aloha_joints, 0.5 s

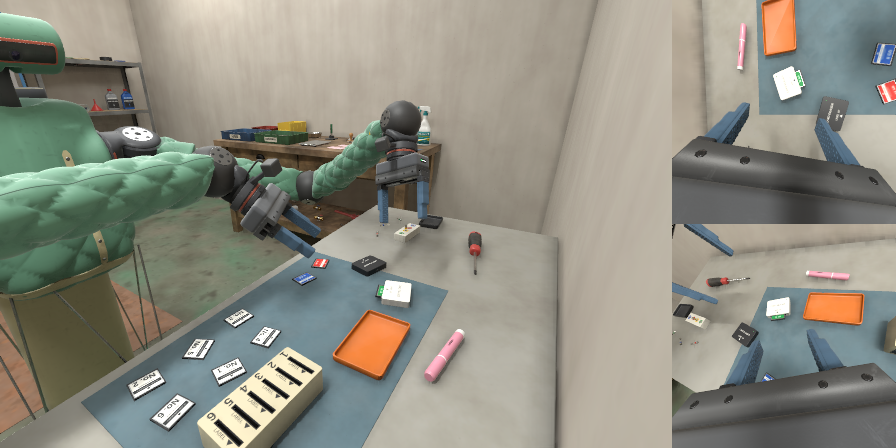R joints 95 22 -91 111 -132 64 76, 781 177 139, 66 42 -63, 46 -88 -11, 62. L joints 64 46 -37 90 -97 96 -74, 888 360 149, 24 -41 -88, -91 22 -35, 92. Torso joints 537. Camera 1121 -255 393, -51 78 -38, 84 54 -1
[1.112, 0.810, -0.638, 1.569, -1.697, 1.683, -1.295, 0.84, 1.657, 0.384, -1.584, 1.932, -2.306, 1.116, 1.325, 0.57, 0.537]

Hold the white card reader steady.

[1.424, 0.639, -1.098, 1.147, -1.502, 1.908, -1.924, 0.84, 1.649, 0.214, -1.632, 1.745, -2.256, 1.216, 1.344, 0.57, 0.537]
